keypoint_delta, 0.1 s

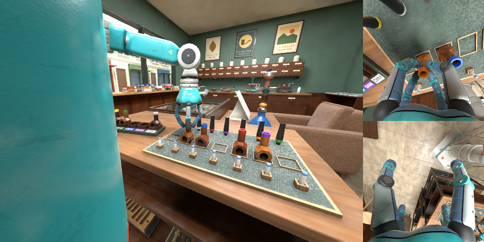R 382 -62 -209, -1 100 0, -53 -1 85, 126, tips 0 -73 123, 72 0 123, 0 72 123, -72 0 123. L 26 135 416, 1 100 0, 100 0 -9, 19, tips 0 16 123, 16 0 124, 0 -17 123, -16 0 124. Base. Head 58 16. Camera 1065, 0 28 96, 100 0 0

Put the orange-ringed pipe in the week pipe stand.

R500500500 L500500500481500502519500498t500494500i495500499m500505499r505500499 B500500500
